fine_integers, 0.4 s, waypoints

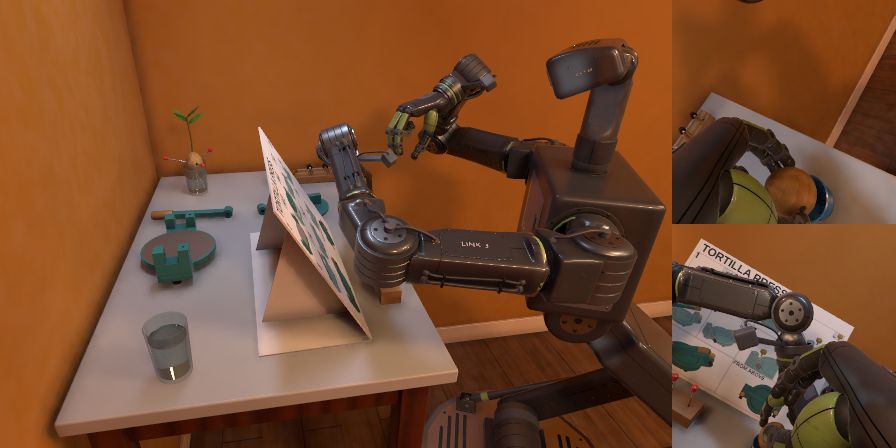R 363 -56 226, 17 34 -93, 83 46 32, 24, tips 15 27 125, 24 66 125, 6 67 125, -10 40 66, -21 39 60. L 463 -56 71, 1 0 -100, 11 99 0, 41, tips 15 -16 124, 24 -72 125, 6 -73 125, -10 -40 60, -21 -39 54. Base. Camera 272 882 547, 22 -85 -47, -97 -26 0
36271,-5628,22577,-15102,-26718,-6036,2446,1477,2689,12468,2354,6608,12526,593,6661,12497,-987,4026,6597,-2128,3909,5953,46324,-5583,7132,1664,31322,26,4139,1509,-1641,12421,2361,-7226,12537,644,-7333,12500,-968,-4011,6017,-2059,-3917,5441,0,0,0

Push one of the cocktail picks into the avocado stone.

36276,-5635,22577,-15102,-26719,-6036,2404,1477,2741,12383,2406,6619,12526,591,6680,12504,-991,4027,6603,-2102,3912,5962,46297,-5557,9700,1664,31314,20,2677,1584,-2932,12234,2272,-6621,12426,624,-6738,12331,-968,-4061,5748,-2099,-4025,5132,-5,4,0
